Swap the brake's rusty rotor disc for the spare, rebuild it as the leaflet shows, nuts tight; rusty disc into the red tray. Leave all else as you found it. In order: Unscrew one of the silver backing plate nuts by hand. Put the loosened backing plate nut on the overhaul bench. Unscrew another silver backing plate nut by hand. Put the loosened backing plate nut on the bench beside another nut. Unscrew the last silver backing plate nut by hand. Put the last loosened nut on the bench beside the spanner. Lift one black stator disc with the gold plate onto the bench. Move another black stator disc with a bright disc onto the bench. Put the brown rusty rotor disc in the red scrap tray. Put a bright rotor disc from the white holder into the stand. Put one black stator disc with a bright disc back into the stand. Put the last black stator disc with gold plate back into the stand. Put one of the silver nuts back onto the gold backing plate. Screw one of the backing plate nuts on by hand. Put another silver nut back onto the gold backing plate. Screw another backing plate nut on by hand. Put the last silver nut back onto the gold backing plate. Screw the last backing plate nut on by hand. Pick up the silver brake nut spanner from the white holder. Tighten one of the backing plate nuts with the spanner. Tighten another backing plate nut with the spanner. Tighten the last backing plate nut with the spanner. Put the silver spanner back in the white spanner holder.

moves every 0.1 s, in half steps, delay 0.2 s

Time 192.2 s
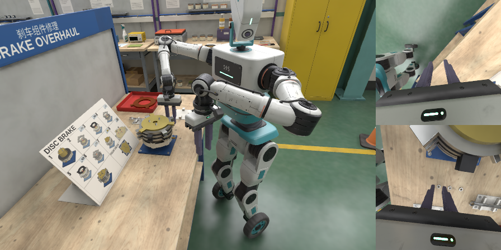C533 R467670524500600500402500519025e463572592 L511633410499600500424499435036e579583383

L576498449501472498500
L551498465500480500500
L527498481498488499500
hold
L501500498
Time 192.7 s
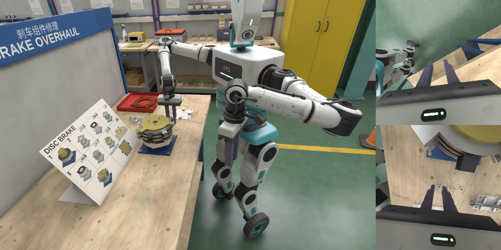C533 R467670524500600500402500519025e463573593 L532632395499600501446500416036e604585383

hold
hold
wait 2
R498500499 L498502499
hold
R498500499
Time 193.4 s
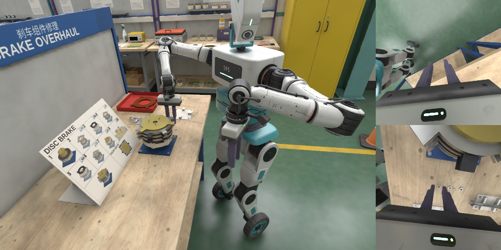C533 R467670524500600500402500519025e463573593 L533632394500600500448500415036e605585383

hold
hold
R500516500
R499532502501500498500
R501534503
R502526501e496520495
